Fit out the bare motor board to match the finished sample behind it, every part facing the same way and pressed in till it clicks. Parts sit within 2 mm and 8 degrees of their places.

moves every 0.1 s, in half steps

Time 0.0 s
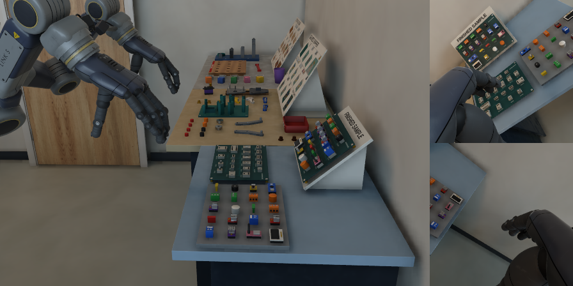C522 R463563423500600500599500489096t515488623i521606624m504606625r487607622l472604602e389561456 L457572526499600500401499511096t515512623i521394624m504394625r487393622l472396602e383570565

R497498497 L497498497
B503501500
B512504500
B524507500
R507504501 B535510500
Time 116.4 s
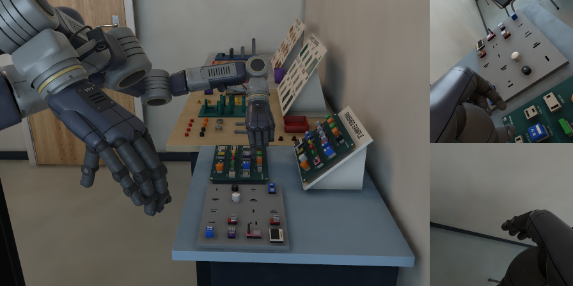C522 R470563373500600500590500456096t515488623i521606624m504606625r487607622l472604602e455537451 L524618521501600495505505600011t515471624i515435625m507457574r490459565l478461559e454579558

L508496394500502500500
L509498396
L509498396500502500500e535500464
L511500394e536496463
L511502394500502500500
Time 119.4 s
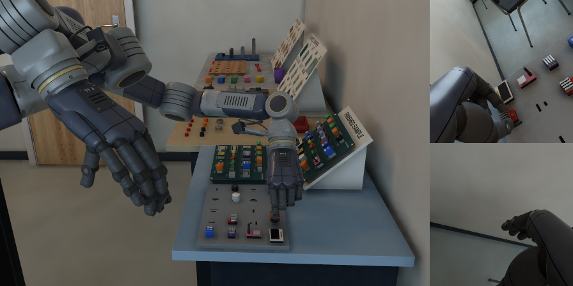C522 R470563373500600500590500456096t515488623i521606624m504606625r487607622l472604602e455537451 L531626460499600496508504600000t515464624i516441625m507457571r490460563l479461557e473582530

L495462519t501488496i502512496m500500497r500500497l501500497
L493458539m500500497r500500497e496484530
L490464562e484488544
L486474582m500500497r500500497l500500498e477494549
L485480592e472498549
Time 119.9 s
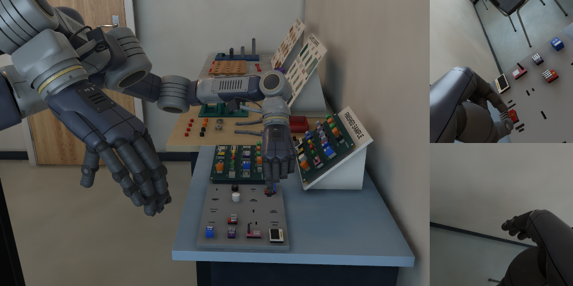C522 R470563373500600500590500456096t515488623i521606624m504606625r487607622l472604602e455537451 L529617477500600496508504600000t515464624i516441625m507456567r491460559l479461553e470580540

L486486595e470500545
L486490595m500500497r499499498l500499499e470498542
L486492595e468498538
L486496595e470496535
L486500595m500499499r500498499l500499499e470494532
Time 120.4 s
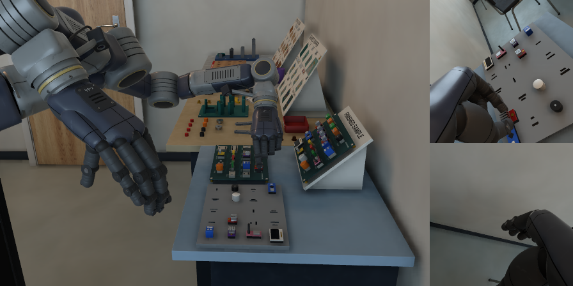C522 R470563373500600500590500456096t515488623i521606624m504606625r487607622l472604602e455537451 L525615504500600495508505600000t515464624i516441625m507456564r490460557l479460552e460580552

L486502595e473492529
L484504594
L484508594
L487510591
L487514581501500498500
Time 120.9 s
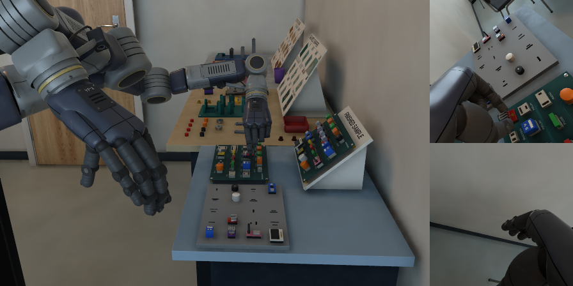C522 R470563373500600500590500456096t515488623i521606624m504606625r487607622l472604602e455537451 L522618530500600495508505600001t515464624i516441625m507455563r490458556l478459551e454578559

L489520566
L491524548e496492507
L494524529
L497514513
hold
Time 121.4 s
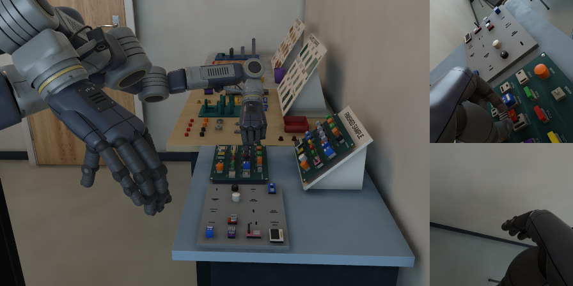C522 R470563373500600500590500456096t515488623i521606624m504606625r487607622l472604602e455537451 L521623540500600495508505600001t515464624i516441625m507455563r490458556l478459551e451578561

hold
hold
L497504500497494500500
L496512502494492500500
L496512502496494502500
